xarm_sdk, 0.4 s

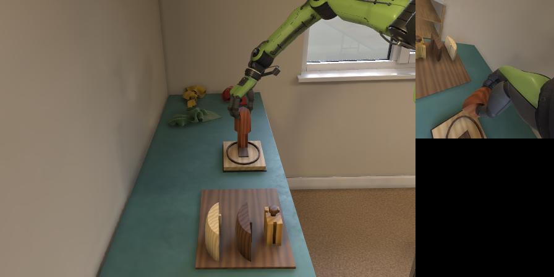R 434 -563 1035, 0 0 -100, 90 43 0, 38, tips 16 19 124, 24 72 125, 6 72 125, -10 43 56. Base. Camera 696 648 1547, -9 -89 -44, -99 12 -4
arm.set_servo_cartesian([434.4, -563.2, 1034.5, -179.8, 0.1, 115.4])
arm.set_gripper_position(339)
arm.move_thumb(15.7, 19.0, 124.4)
arm.move_index(23.5, 72.3, 125.3)
arm.move_middle(6.3, 72.2, 125.3)
arm.move_ring(-9.9, 42.7, 55.6)
base.move(0.0, 0.0, 0.0)

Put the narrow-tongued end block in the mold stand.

arm.set_servo_cartesian([430.0, -583.4, 1014.8, -180.0, 0.6, 99.2])
arm.set_gripper_position(210)
arm.move_thumb(17.2, 45.1, 117.4)
arm.move_index(22.6, 58.8, 122.2)
arm.move_middle(5.4, 59.0, 120.3)
base.move(-0.1, 0.0, 0.0)
